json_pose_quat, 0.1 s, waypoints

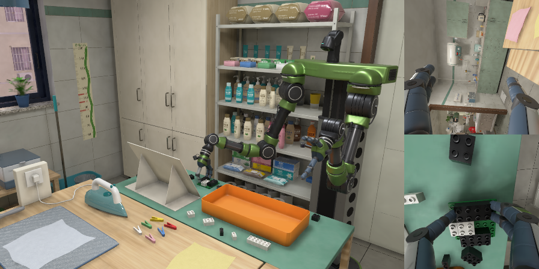R 572 -390 27, -1 -2 -100, -95 -31 2, 57, tips 0 -35 144, 12 39 146, -12 39 146. L 602 358 406, 97 25 0, 0 -1 -100, 126, tips 0 75 145, 12 -74 147, -12 -74 147. Base. Camera 1526 1113 840, -51 -81 -29, -85 53 0
{"right": {"position": [0.572, -0.390, 0.027], "rotation": [0.010, 0.811, -0.586, -0.001], "gripper": 0.057, "thumb": [0.000, -0.035, 0.144], "index": [0.012, 0.039, 0.146], "middle": [-0.012, 0.039, 0.146]}, "left": {"position": [0.602, 0.358, 0.406], "rotation": [0.558, -0.561, 0.431, -0.435], "gripper": 0.126, "thumb": [0.000, 0.075, 0.145], "index": [0.012, -0.074, 0.147], "middle": [-0.012, -0.074, 0.147]}, "base": [0.000, 0.000, 0.000]}

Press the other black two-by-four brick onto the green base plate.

{"right": {"position": [0.571, -0.390, 0.021], "rotation": [0.008, 0.811, -0.585, -0.005], "gripper": 0.042, "thumb": [0.000, -0.004, 0.134], "index": [0.012, 0.011, 0.140], "middle": [-0.012, 0.009, 0.140]}, "left": {"position": [0.603, 0.357, 0.407], "rotation": [0.558, -0.560, 0.432, -0.434]}, "base": [0.000, -0.001, 0.000]}
